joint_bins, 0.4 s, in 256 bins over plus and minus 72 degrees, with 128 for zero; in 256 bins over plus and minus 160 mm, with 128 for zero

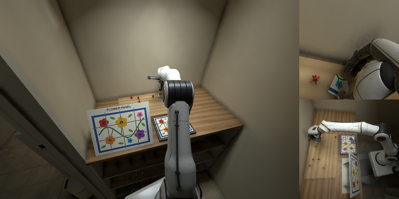R joints 23 38 72 -20 39 5, 780 -311 919, 0 0 -100, 84 -54 0, 46, tips 21 33 177, 33 100 178, 9 100 178, -14 57 93, -30 55 84. Torso joints 438. Base. Camera 22 122 1517, 72 -30 -62, -39 -92 0

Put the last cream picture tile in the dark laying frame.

128 129 129 128 125 129 86 128 128 128 128 128 128 128 128 128 128 128 128 128 128 128 128 128 128 128
